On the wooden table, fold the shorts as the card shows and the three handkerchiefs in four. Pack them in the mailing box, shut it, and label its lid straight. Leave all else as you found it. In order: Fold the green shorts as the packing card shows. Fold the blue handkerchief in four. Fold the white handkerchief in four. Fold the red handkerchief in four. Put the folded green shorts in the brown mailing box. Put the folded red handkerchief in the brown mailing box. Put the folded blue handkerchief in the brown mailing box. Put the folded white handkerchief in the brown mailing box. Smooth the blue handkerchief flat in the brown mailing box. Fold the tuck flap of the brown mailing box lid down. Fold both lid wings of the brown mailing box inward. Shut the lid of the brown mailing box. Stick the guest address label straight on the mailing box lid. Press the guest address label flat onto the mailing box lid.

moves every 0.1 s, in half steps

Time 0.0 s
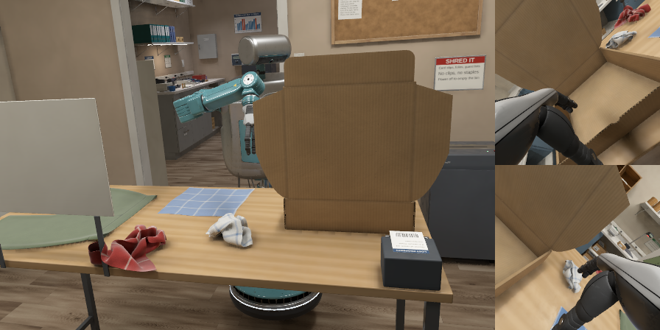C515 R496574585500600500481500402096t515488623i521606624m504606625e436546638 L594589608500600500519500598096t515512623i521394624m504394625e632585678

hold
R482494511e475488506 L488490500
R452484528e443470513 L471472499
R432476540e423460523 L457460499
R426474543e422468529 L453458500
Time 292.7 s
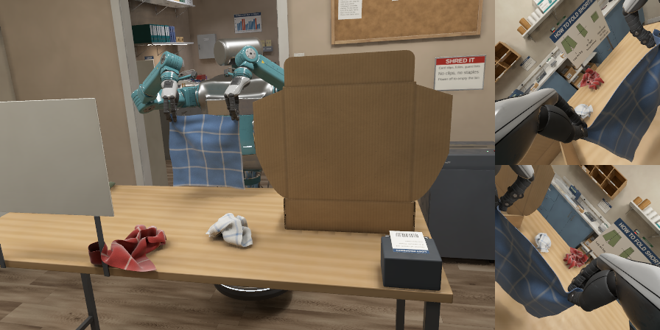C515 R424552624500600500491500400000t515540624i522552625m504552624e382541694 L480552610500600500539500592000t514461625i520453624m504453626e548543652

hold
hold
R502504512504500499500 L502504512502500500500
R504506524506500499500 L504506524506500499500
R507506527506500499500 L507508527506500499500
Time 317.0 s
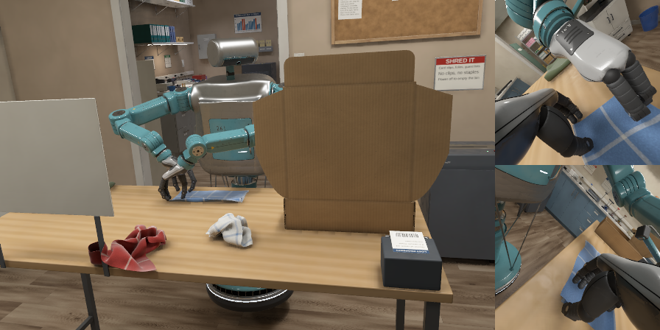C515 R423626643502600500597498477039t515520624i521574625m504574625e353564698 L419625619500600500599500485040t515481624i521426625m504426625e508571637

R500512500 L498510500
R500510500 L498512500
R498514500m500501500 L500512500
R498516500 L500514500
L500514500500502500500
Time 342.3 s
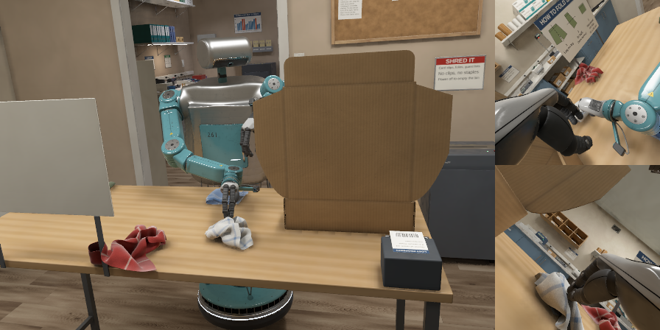C515 R474617546492567426493426434000t514542625i522548625m504548626e420587638 L494577582500600500559500581035t515478624i521428626m504428625e578548616

R500494502504500499500
R500486502508500499500
R500478502510500498500
R500474502512500498500
R500474502514500500500
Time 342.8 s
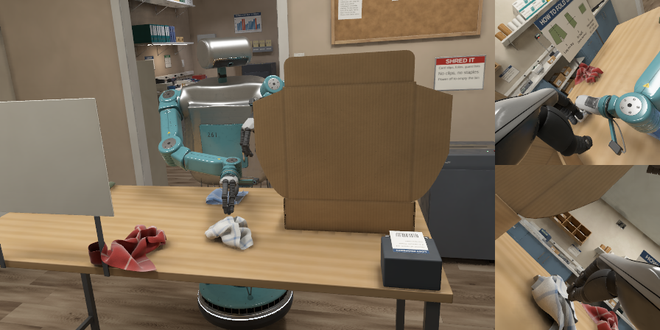C515 R474612547493573432492431428000t514542626i523547625m505548626e417586637 L494577582500600500559500581035t515478624i521428626m504428625e578548616

R500474502514500500500
R502480502510500498500
Rt501501499i499503501m500503499
hold
R500500500
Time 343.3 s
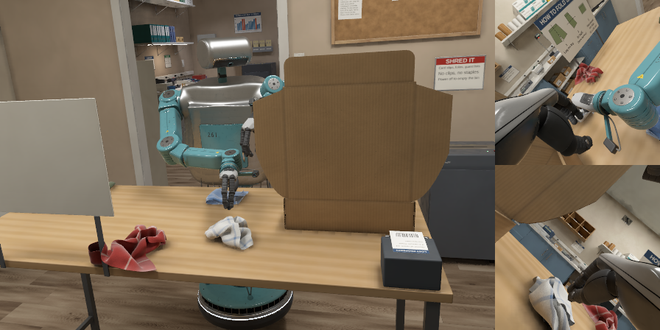C515 R474609547493577436492436424000t514541625i522550626m504551625e417584636 L494577582500600500559500581035t515478624i521428626m504428625e578548616

Ri499501500
Rt502506498i499498499m500499500
Rt502507498i499497499
Rm500498499
Rt502506498i500499499
Rt502506498
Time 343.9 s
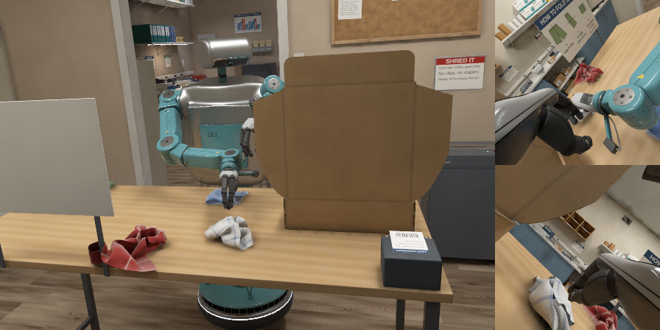C515 R474609547493577436492436424000t513542625i521549625m504550625e417584636 L494577582500600500559500581035t515478624i521428626m504428625e578548616

Rt502507498
Rt502506498
Rm500499500
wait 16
R499498492508510499500i500501500e518476489
R500496486514518498500t502505499i500502501m500500499e538460486
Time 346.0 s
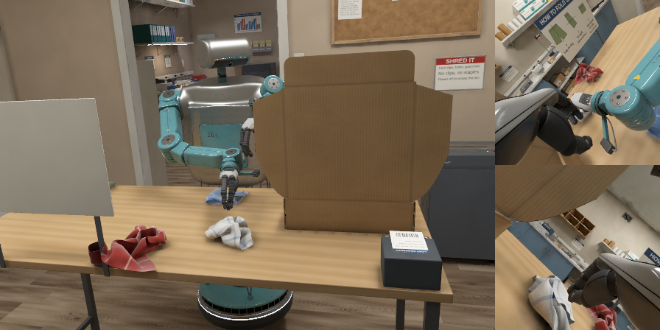C515 R474609546491579439488439422000t513541625i521548625m504550625e418582635 L494577582500600500559500581035t515478624i521428626m504428625e578548616

R500498488510514500500t502499500i500506501m500505500e533472491
R499508496t502501500i500505501m500503500
R498514498502502500500t502494500i500509500m500507501
R500512498t502500499i500504500m500501500
R502512498t501494499i500509500m500506500
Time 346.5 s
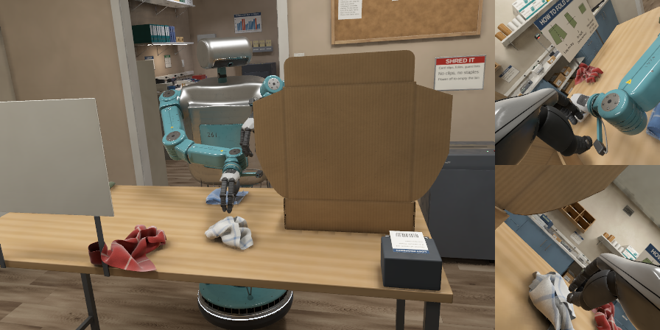C515 R474612545488581443484441421002t515538624i521555626m504555625e423579634 L494577582500600500559500581035t515478624i521428626m504428625e578548616

R500514498t500490500i500511500m500510500
R500514498t500485500i500515500m500515500
R500512498t500486500i500513499m500513500
R500514500i500508500
R500514500i500504500
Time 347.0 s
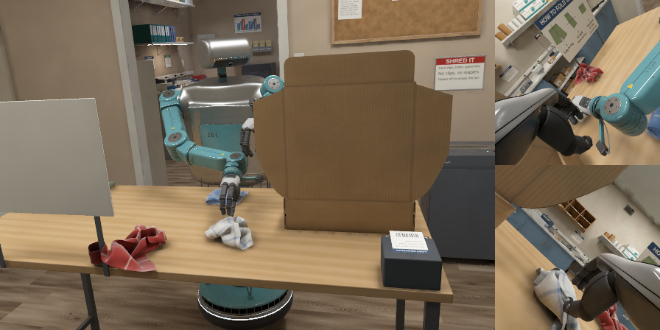C515 R474615545488581443484441420034t515522624i521571625m504572625e424580635 L494577582500600500559500581035t515478624i521428626m504428625e578548616

R500514500
R500514500
hold
hold
R500500500
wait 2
R500498498t501502500i500499500
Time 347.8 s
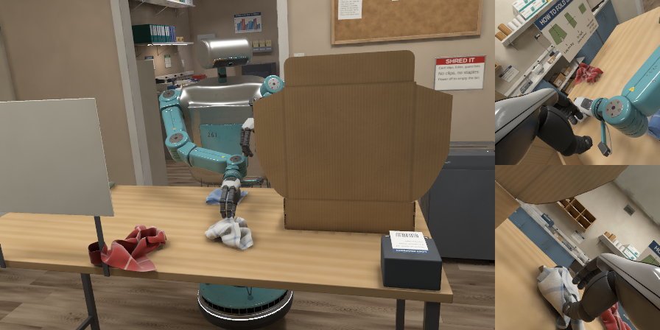C515 R474618545488581443484441420036t515521624i521572625m504572625e425581636 L494577582500600500559500581035t515478624i521428626m504428625e578548616

R499496496t501506499i500496499m500498499
R499496494t500505500i500495500m500495500
R499498494t500501500i500499500m500499500
R499496496t500503500i500498500m500499500
R499496496t500502500i500497500m500497500
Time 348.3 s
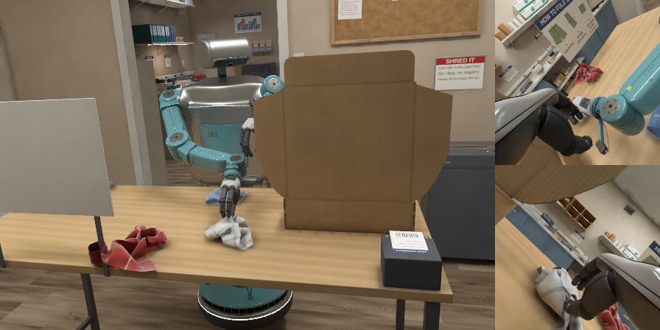C515 R473616543488581443484441420028t515526624i521568625m504569625e425580636 L494577582500600500559500581035t515478624i521428626m504428625e578548616

R499496496t500503500i500496500m500496500
R499496496t500503500i500496500m500494500
R499496494i500495500
R499496494t500505500m500496500
R499496496t500508500i500496500m500496500
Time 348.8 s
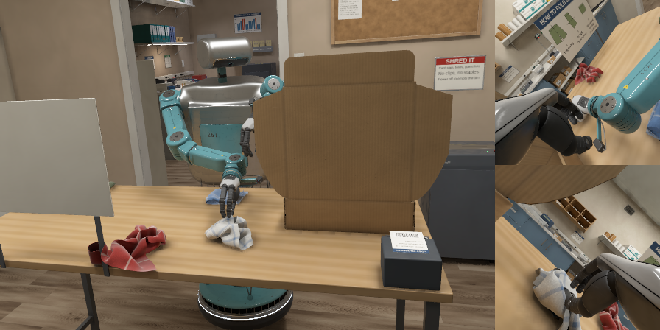C515 R473616542488581443484442420018t515530624i521562625m504563625e426580635 L494577582500600500559500581035t515478624i521428626m504428625e578548616

R499496496t500503500i500495500m500496500
R497496494t500503500i500495500m500496500
Rt500503500i500495500m500496500
R499498496i500495500m500496500
Rt500503500i500495500m500496500
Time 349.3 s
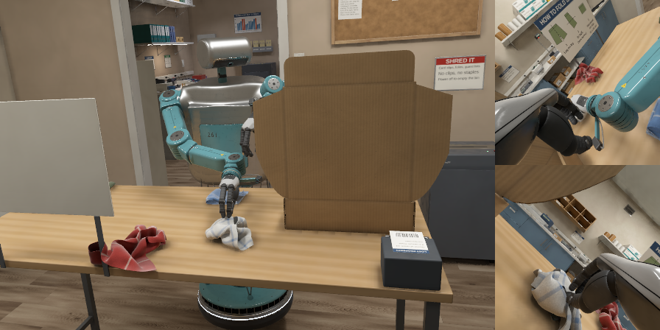C515 R473615541488581443484442420004t516536624i521555626m504556625e426579635 L494577582500600500559500581035t515478624i521428626m504428625e578548616

Rt500503500i500495500m500496500
Rt500503500i500494499m500496500
Rt500504500i500494499m500495500
Rt500504500m500495500
Rt500505500m500495500
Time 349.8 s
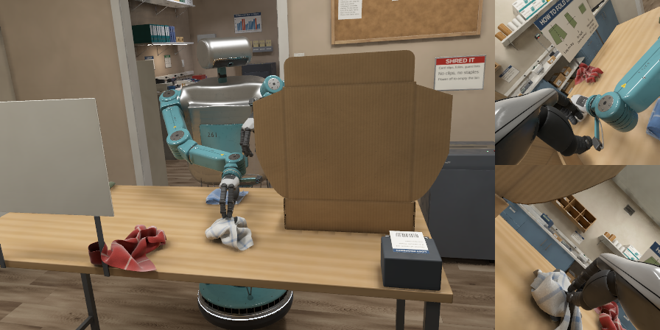C515 R473615541488581443484441420000t515538625i521551626m504550625e426579635 L494577582500600500559500581035t515478624i521428626m504428625e578548616

Rt500507500m500496500
Rt500508499
Rt500509499
Rt501507497i499495498m500498499
Rt501511496i499493497m500497498
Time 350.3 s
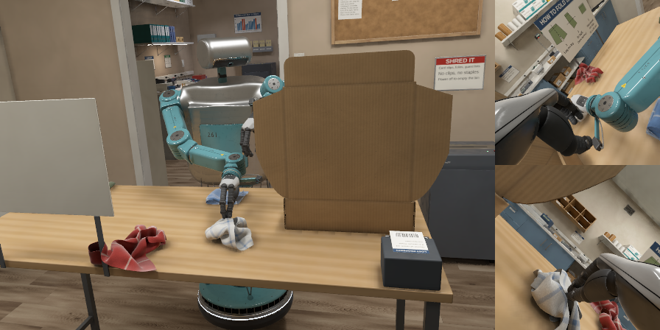C515 R473615541488581443484441420000t514542625i521550625m504547626e426579635 L494577582500600500559500581035t515478624i521428626m504428625e578548616

R500496502500498500500t502515495i499490496m500495498
R500484502504496499500
R498472502508494499500t502514496e473482486
R500466502510492498500m501496498e471472483
R498468502510492498500e473470482
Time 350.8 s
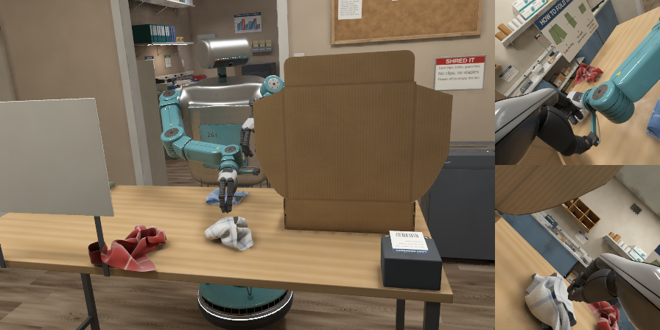C515 R473609542492584446488446417000t514543625i522549625m504547626e422576633 L494577582500600500559500581035t515478624i521428626m504428625e578548616

R501468504510492498500e475470486
R500474502508492499500e480474489
R502484502t501501499i499501500m500504499
R500496500
R500500500502500500500
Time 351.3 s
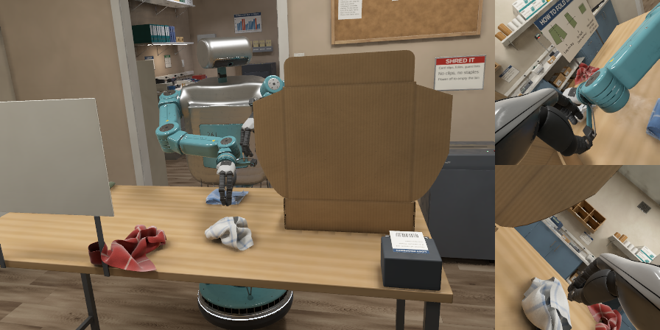C515 R473605542495586450491450414000t515542625i521552626m504550625e418571630 L494577582500600500559500581035t515478624i521428626m504428625e578548616

Rt501506498i499496499m500500499
Rt501510496i499493497m500498499
hold
Rt501508497
Rt502510496i499493497m500497499
Rt502511496i499492497
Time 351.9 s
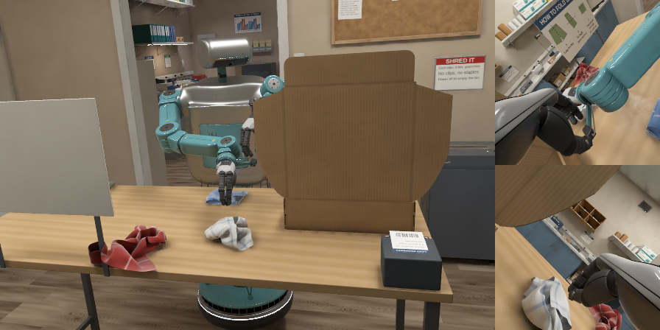C515 R473605542495587451491450414000t514543624i521551625m504550625e418571630 L494577582500600500559500581035t515478624i521428626m504428625e578548616

R500502498502502500500i499493497m500498499
R503506493512504498500t502504499i500498499m500502500
R504508489522506496500t501499500i500501500m500504501e534476496
R507508491522508496500t501490500i500509500m500510500e538474498
R503504495514506498500t501495501i500503500m500504501e526484500
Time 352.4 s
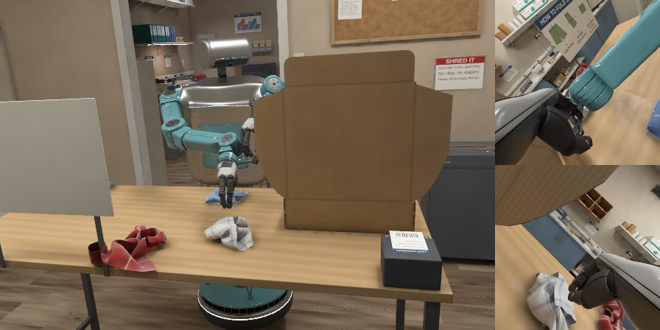C515 R474607541495593463486462408001t515539624i521555625m504556625e424567630 L494577582500600500559500581035t515478624i521428626m504428625e578548616

Rt501491500i500508500m500508500
Rt500489500i500510500m500510500
Rt500485500i500515500m500515500
Rt500483500i500517500m500517500
hold
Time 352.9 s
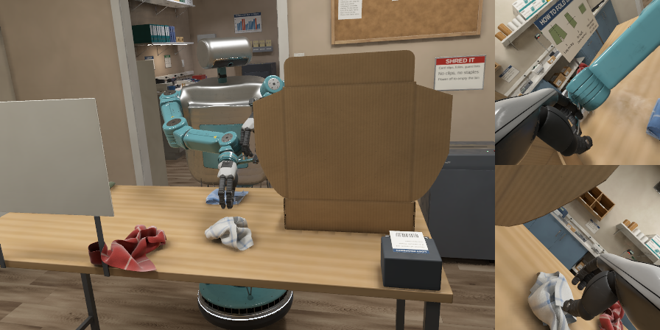C515 R474607541495593464485463408032t515524625i521571626m504571625e425566630 L494577582500600500559500581035t515478624i521428626m504428625e578548616

hold
hold
R499506496502490500500e489494496 L520500509
R499514492506478501500 L537500518t500501500
R498514490508474501500 L546500521
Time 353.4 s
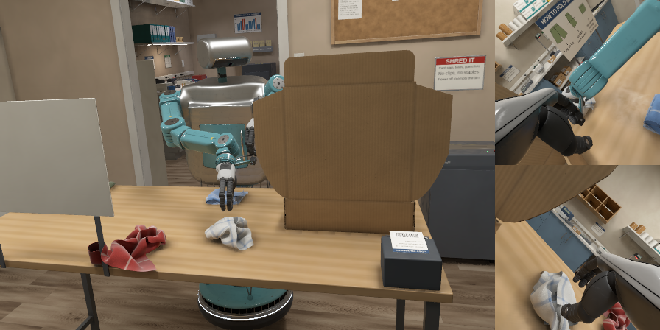C515 R474608540497594465492465407046t515517624i521577625m504578625e423566630 L498577584500600500559500581035t515478624i521428626m504428625e582548620

R501514492510474498500 L546500521
R500516490510476498500 L546500521
R501518492508476501500 L544500521
R501526496e502500500 L538500520
R500536498502494500500 L532502519
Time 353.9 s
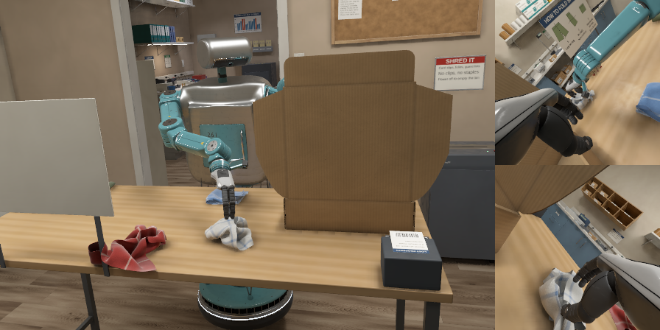C515 R474614538503596472512472405046t515517624i521577625m504578625e421566629 L510577590500600500559500581035t515479624i521428626m504428625e591546633

R500540500 L527500518
R500538500 L525500516
R500524500 L516500510
L507500503
hold
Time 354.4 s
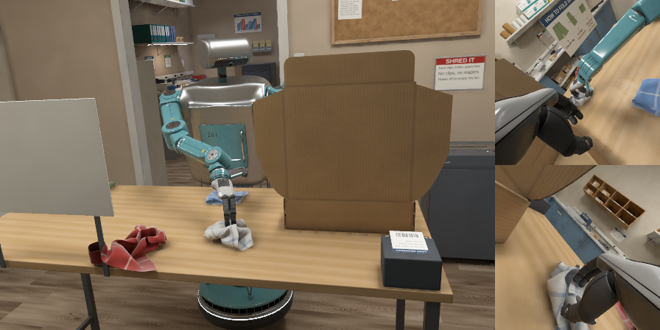C515 R474621538503596472512472405046t515517624i521577625m504578625e424569631 L515577593500600500559500581035t515479624i521428626m504428625e595545640

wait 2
Rt500502500i500499500
Rt500506500i500497500m500499500
Rt501510499i500494499m500497500
Rt501511498i500493499m500496499
Rt501510498i500493499m500495499
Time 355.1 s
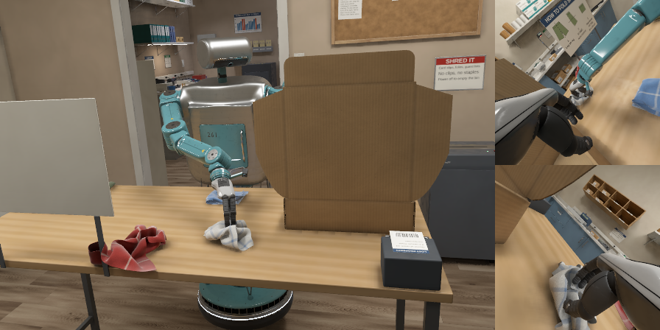C515 R474621538503596472512472405031t516527623i521571625m504574625e423569631 L515577593500600500559500581035t515479624i521428626m504428625e595545640

Rt500507499
R500498500i500496499m500497500
Rt500504500i500497500m500497500
R500498500i500497500m500497500
Rt500503499i500497500m500497500
R500498500t500503499i500496499m500496500
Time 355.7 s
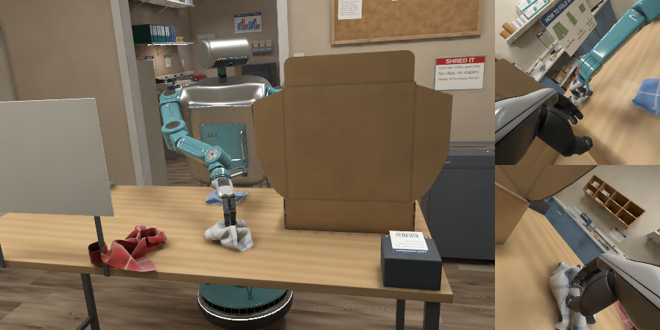C515 R474620538503596472512472405018t516533623i521565624m504569624e423569631 L515577593500600500559500581035t515479624i521428626m504428625e595545640

Rt500503499
R500498500t500503500
R500498500i500498500m500498500
hold
R500498500t500503499i500497500m500498500
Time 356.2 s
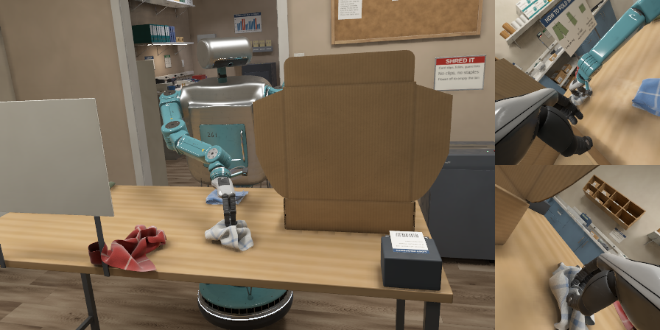C515 R474620538503596472512472405013t516536623i521563624m504565624e423569630 L515577593500600500559500581035t515479624i521428626m504428625e595545640

Rt500504499m500498500
R500498500i500496500
hold
R500498500t500504499m500498500
Rt500505499i499496499
Ri499495499m500498500
Rm500498500
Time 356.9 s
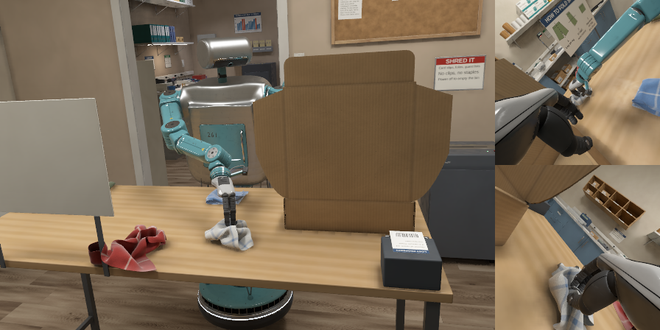C515 R475619538503596472512472405010t515536623i521561625m504562625e423568630 L515577593500600500559500581035t515479624i521428626m504428625e595545640

Rm500498499
Rt501506498i500494498m500497499
R498496500
R497474505
R497450509
R498438512
R496438515500502500500t500502500
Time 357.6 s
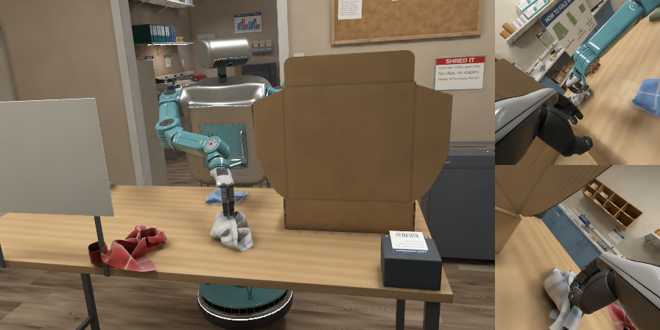C515 R474611540503596472512472405002t516541621i521556623m504560624e418566629 L515577593500600500559500581035t515479624i521428626m504428625e595545640

R491438520502504500500e464464490
R486440527504506499500e462450488
R483442529504508499500t500503500i500498500m500499500
R483442529504508501500
R483442529506508501500e473462496
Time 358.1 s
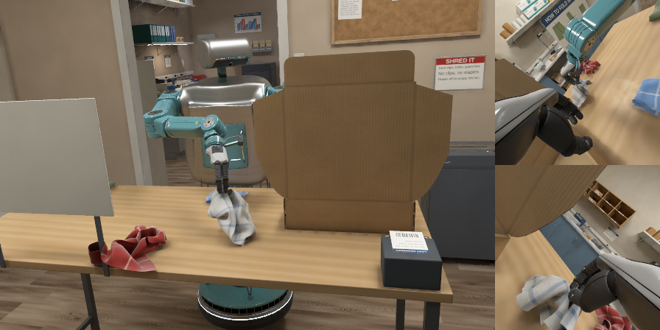C515 R470595547502597474507474404001t516541622i521557624m504560624e408556627 L515577593500600500559500581035t515479624i521428626m504428625e595545640

R483442529506506499500t500503499i500497499m500498500e473448496
R483442529504506501500t500504499e476448500
R483440529504508501500e480454501
R483442529504508499500i500496499m500498500e480448503
R484446525504508499500e485448505
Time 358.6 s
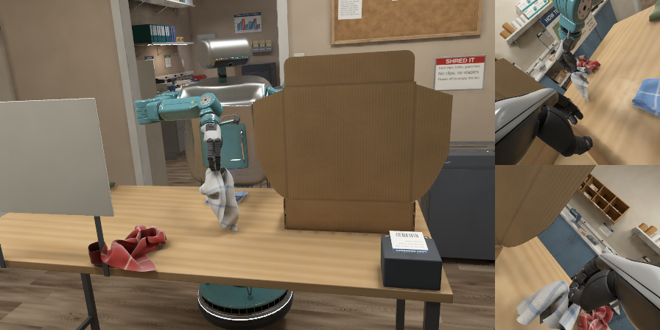C515 R465579555500597477500477403001t516542623i521557624m504558624e401543627 L515577593500600500559500581035t515479624i521428626m504428625e595545640

R491466518e492466503
R497488507t500505498m500498499
R498500500502500502500i500495499
R500500500
hold
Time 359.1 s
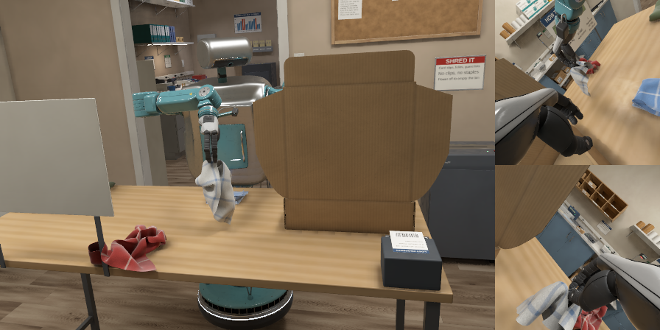C515 R464575557499598479498479402001t516541623i521556625m504558624e400538627 L515577593500600500559500581035t515479624i521428626m504428625e595545640

hold
hold
hold
hold
hold
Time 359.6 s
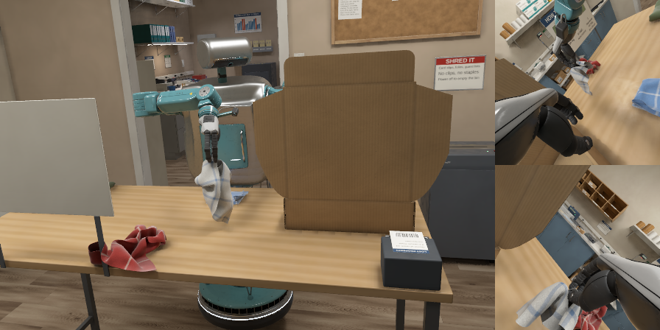C515 R464575557499598479498479402001t516541623i521556625m504557624e400538627 L515577593500600500559500581035t515479624i521428626m504428625e595545640

hold
hold
hold
hold
hold
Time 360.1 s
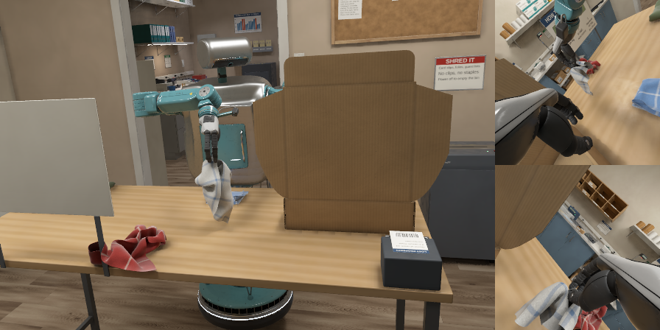C515 R464575557499598479498479402001t516541623i521556625m504557624e400538627 L515577593500600500559500581035t515479624i521428626m504428625e595545640

hold
hold
hold
hold
hold
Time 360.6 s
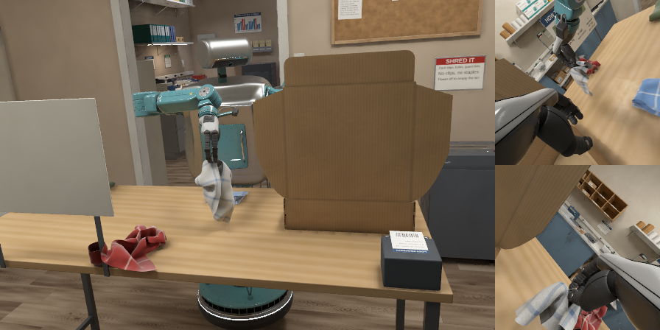C515 R464575557499598479498479402001t516541623i521556625m504557624e400538627 L515577593500600500559500581035t515479624i521428626m504428625e595545640

hold
hold
hold
hold
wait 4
R498470511
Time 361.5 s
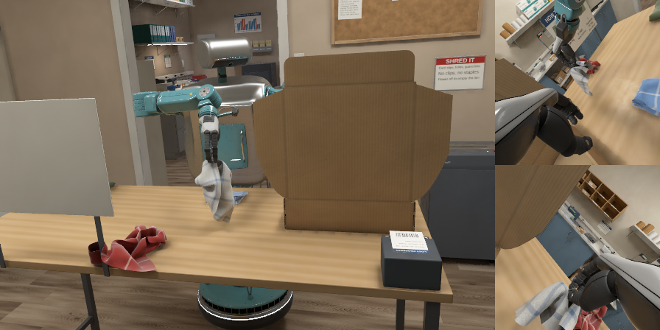C515 R464575557499598479498479402001t516541623i521556625m504557624e400538627 L515577593500600500559500581035t515479624i521428626m504428625e595545640

R498438523
R497422531
R497424531
R497426529
R495426529e492456513
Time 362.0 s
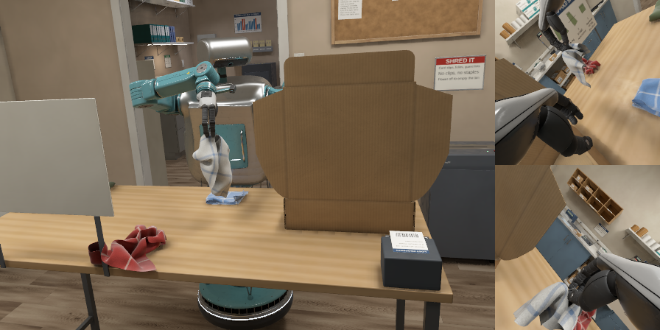C515 R463554565500598479498479402001t516541623i521556625m504557624e398529629 L515577593500600500559500581035t515479624i521428626m504428625e595545640

R497424531e496454513
R497424531e498458514
R497426529e504460513
R496430527e501460516
R499456516
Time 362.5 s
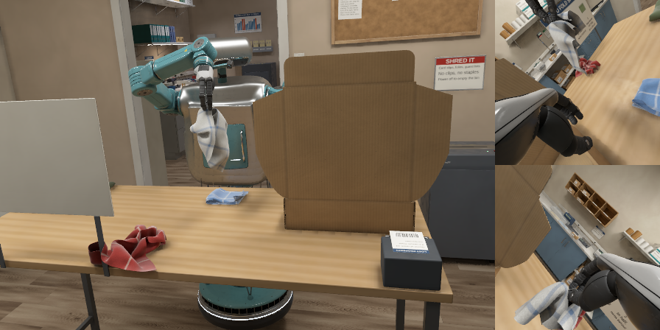C515 R462535572500598479499479402001t516541623i521556625m504557624e398518633 L515577593500600500559500581035t515479624i521428626m504428625e595546640

hold
R500500500
hold
hold
hold
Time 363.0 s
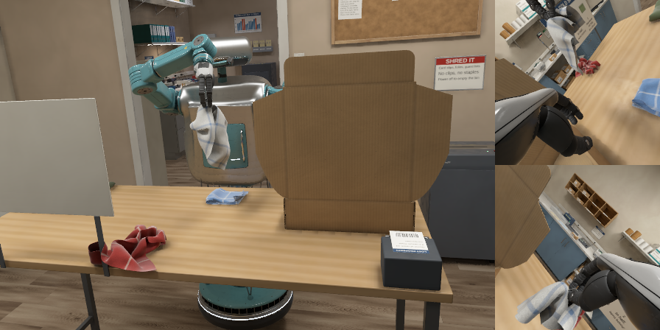C515 R462535573499598479499479402001t516541623i521556625m504557624e398517633 L515577593500600500559500581035t515479624i521428626m504428625e595545640

hold
hold
hold
hold
hold
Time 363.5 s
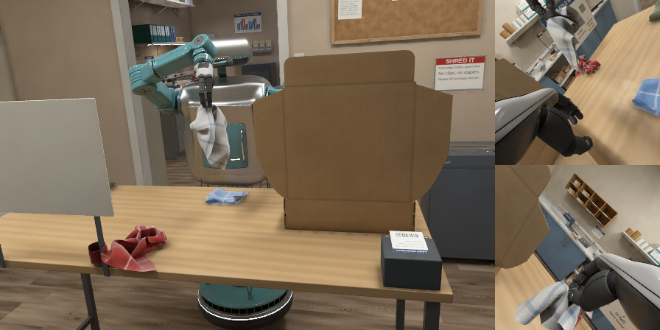C515 R462535573499598479498479402001t516541623i521556625m504557624e398517633 L515577593500600500559500581035t515479624i521428626m504428625e595545640

hold
hold
hold
hold
hold
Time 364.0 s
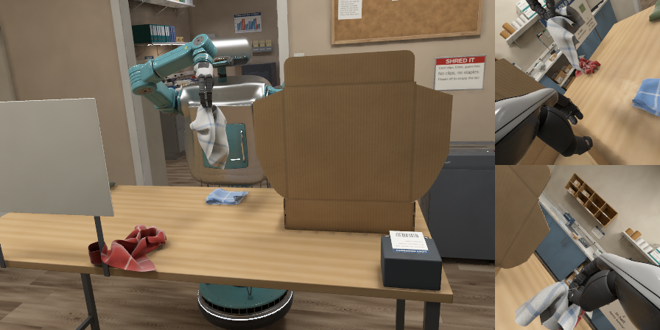C515 R462535573499598479498479402001t516541623i521556625m504557624e398517633 L515577593500600500559500581035t515479624i521428626m504428625e595545640

hold
hold
hold
hold
hold
hold
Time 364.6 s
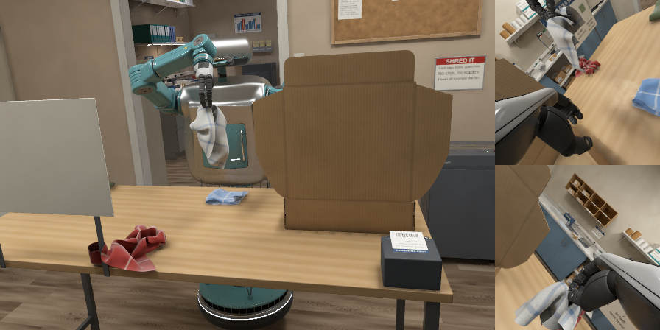C515 R462535573499598479498479402001t516541623i521556625m504557624e398517633 L515577593500600500559500581035t515479624i521428626m504428625e595545640

L497498494504494512500i500499500m500499500
L496496487506490525500t500501500
L495496485509488531500
L496498487509486531500i500499500
L493498485509486531500
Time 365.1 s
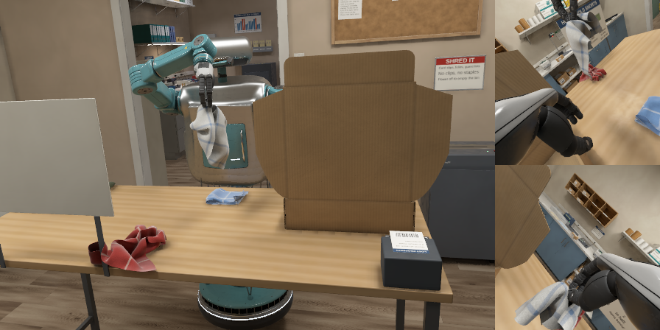C515 R462535573499598479498479402001t516541623i521556625m504557624e398517633 L513576590480598505551506586037t515479624i521427626m504427625e597545645

L493498485509486531500t500501500m500499500
L495498485509486531500
L495498485509486531500i500499500
L494498487509488531500
L494498487507488529500
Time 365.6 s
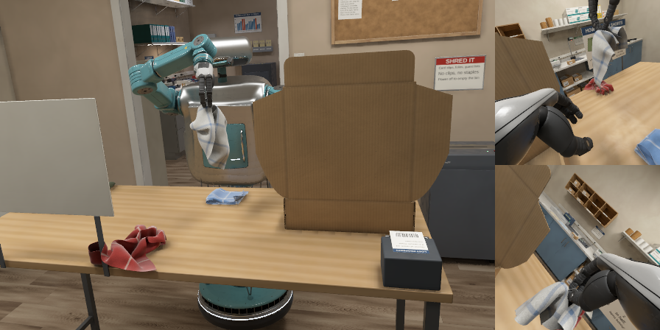C515 R462535573499598479498479402001t516541623i521556625m504557624e398517633 L510575586452587509538511592039t515480624i521426626m504426625e599544650

L497500492505492517500
hold
Re500500502 L500500500500500502500e500490502
Le499484504
hold
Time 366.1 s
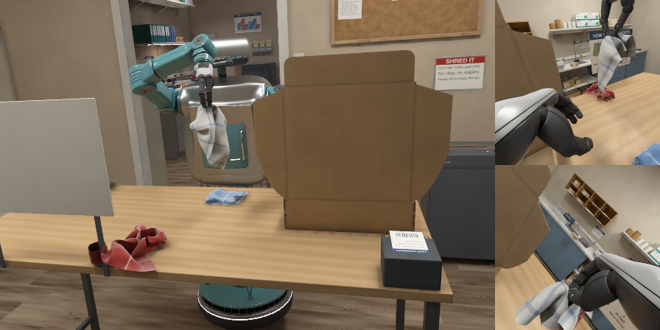C515 R462535573499598479498479402001t516541623i521556625m504557624e398517633 L509575585445583509534512593039t515480624i521426626m504426625e599542652

Le498484502
hold
Le498482500
Le498476502
Le496470503
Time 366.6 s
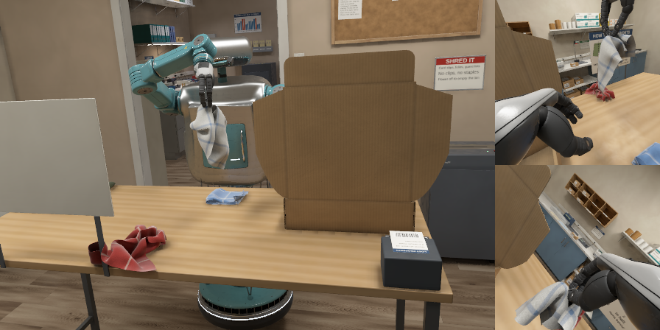C515 R462535573499598479498479402001t516541623i521556625m504557624e398517633 L509575585445583509534512593039t515480624i521426626m504426625e599538652

Le496468503
Le492464499
Le490458500
Le488452502
L497500496501498506500t500501500e490464500
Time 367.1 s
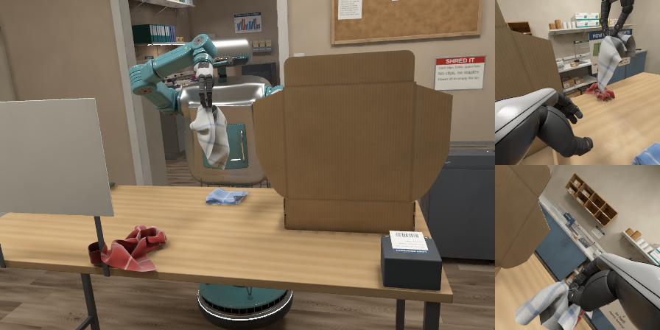C515 R462535573499598479498479402001t516541623i521556625m504557624e398517633 L509575585445583509534512593039t515480624i521426626m504426625e597527653

L494500491505492517500
L494500487507488527500
L489502484509486531500
L485502482509486531500
L481504483509488531500
